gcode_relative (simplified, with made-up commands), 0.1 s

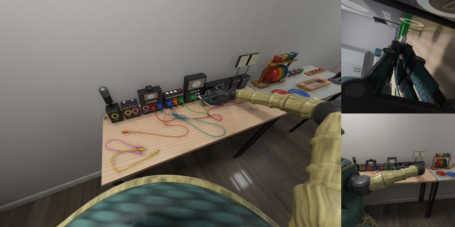R 791 -179 905, -29 96 -3, 1 -3 -100, 8. Base. Head 5 46. Camera 131 5 1415, 70 6 -72, 8 -100 0

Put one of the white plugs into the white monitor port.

G91 G1 X2.0 Y0.9 Z-0.7 A0.0 B0.0 C0.0 S0.0
